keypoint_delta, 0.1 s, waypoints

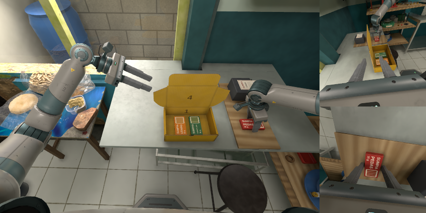R 479 673 392, 34 94 -1, 2 0 100, 70. L -48 445 453, 85 53 1, 1 0 -100, 50. Base. Head 2 53. Camera 704, 0 80 60, 100 0 0

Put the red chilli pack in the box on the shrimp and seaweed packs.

R501499500498501504498501495 L500500499500500502500499502 B500500500 E501499
